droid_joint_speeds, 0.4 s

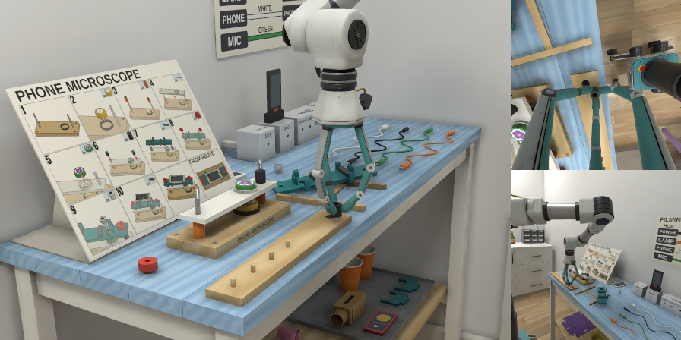R joints 104 38 -125 117 -95 61 117, 387 -112 41, 0 0 -100, -77 64 1, 13, tips 0 -14 199, 9 6 199, -12 7 199. Torso joints 337. Base. Camera -41 847 412, 50 -82 -28, -85 -52 -3

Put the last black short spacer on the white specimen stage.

[-0.02, -0.37, 0.19, -0.46, 0.30, 0.09, -0.15, 1.00, 0.000, 0.000, 0.000, 0.000, 0.000, 0.000, 0.000, 0.000, 0.000, 0.013, 0.000, 0.000, 0.000]
